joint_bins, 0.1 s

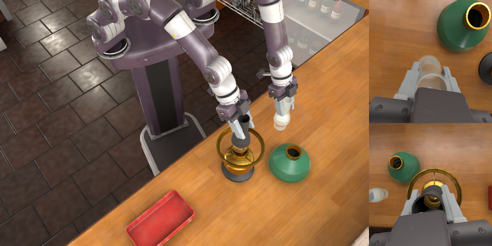R joints -25 41 9 77 0 24 0, 601 67 1169, 44 21 -87, 43 -90 0, 40. L joints 13 40 13 102 1 5 -1, 524 294 1045, 33 7 -94, 22 -98 0, 40. Torso joints 877. Base. Camera 1054 -275 2021, -54 18 -82, 41 91 -7

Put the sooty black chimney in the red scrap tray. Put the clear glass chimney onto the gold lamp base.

128 126 127 127 128 132 128 82 128 125 127 129 128 131 128 2 128 128 128 128
